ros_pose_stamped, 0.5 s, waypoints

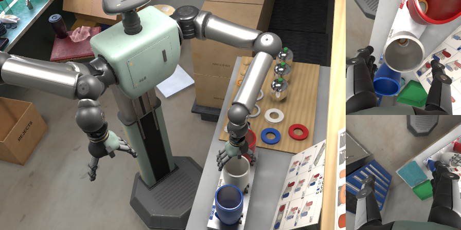R 383 -352 1367, -1 0 -100, 0 100 0, 126, tips 0 -75 145, 23 74 147, 0 74 147, -23 74 147. L 500 95 1024, -1 0 -100, 55 83 0, 126, tips 0 74 145, 23 -72 147, 0 -72 147, -23 -72 147. Base. Camera 1048 -481 2300, -56 32 -76, 62 78 -12
right_pose: {position: {x: 0.3835, y: -0.3517, z: 1.3674}, orientation: {x: 0.000, y: -1.000, z: 0.001, w: 0.005}}
right_gripper: {position: 0.1261}
right_thumb: {thumb_x: 0.0000, thumb_y: -0.0753, thumb_z: 0.1451}
right_index: {index_x: 0.0230, index_y: 0.0736, index_z: 0.1467}
right_middle: {middle_x: 0.0000, middle_y: 0.0736, middle_z: 0.1467}
right_ring: {ring_x: -0.0230, ring_y: 0.0736, ring_z: 0.1467}
left_pose: {position: {x: 0.4996, y: 0.0950, z: 1.0241}, orientation: {x: -0.289, y: -0.957, z: 0.001, w: 0.002}}
left_gripper: {position: 0.1261}
left_thumb: {thumb_x: 0.0000, thumb_y: 0.0739, thumb_z: 0.1452}
left_index: {index_x: 0.0230, index_y: -0.0718, index_z: 0.1467}
left_middle: {middle_x: 0.0000, middle_y: -0.0722, middle_z: 0.1469}
left_ring: {ring_x: -0.0230, ring_y: -0.0718, ring_z: 0.1468}
base: {forward: 0.0000, left: 0.0000, turn_left: 0.000}

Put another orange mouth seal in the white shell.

right_pose: {position: {x: 0.3834, y: -0.3515, z: 1.3675}, orientation: {x: 0.000, y: -1.000, z: 0.002, w: 0.005}}
left_pose: {position: {x: 0.4999, y: 0.0939, z: 0.9891}, orientation: {x: -0.289, y: -0.957, z: 0.001, w: 0.002}}
left_thumb: {thumb_x: 0.0000, thumb_y: 0.0734, thumb_z: 0.1454}
left_index: {index_x: 0.0230, index_y: -0.0715, index_z: 0.1469}
left_middle: {middle_x: 0.0000, middle_y: -0.0723, middle_z: 0.1469}
left_ring: {ring_x: -0.0230, ring_y: -0.0715, ring_z: 0.1470}
base: {forward: 0.0000, left: 0.0002, turn_left: 0.000}
